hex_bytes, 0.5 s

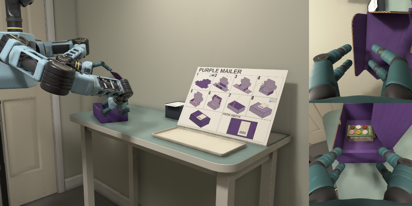R -194 264 1293, -30 56 78, 93 0 36, 70, tips 19 -43 131, 19 43 131, -19 43 131, -19 -43 131. L -237 97 1397, 91 24 35, -23 97 -8, 38, tips 19 29 131, 19 -25 131, -19 -26 131, -19 26 131. Base. Camera 1126, 0 17 98, 100 0 0

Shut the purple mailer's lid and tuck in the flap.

8008008008008008005028008008008008008008008008008008008007FA67C809744800800A558007E37FE800800800800800800800800800800800800
